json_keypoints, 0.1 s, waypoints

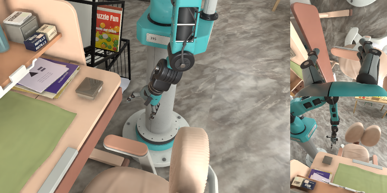R 387 16 75, 0 -42 -91, 0 91 -42, 95, tips 0 -56 122, 19 54 123, 0 54 123, -19 54 123. Camera 1006 233 782, -68 -22 -70, -32 95 2
{"arm": {"points": [387.3, 65.9, 184.3, 386.7, -36.6, 99.4, 386.8, 68.1, 51.1], "thumb": [0.0, -55.7, 121.7], "index": [19.3, 54.0, 123.4], "middle": [0.0, 54.4, 123.5], "ring": [-19.3, 54.1, 123.5]}}

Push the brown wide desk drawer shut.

{"done": true}
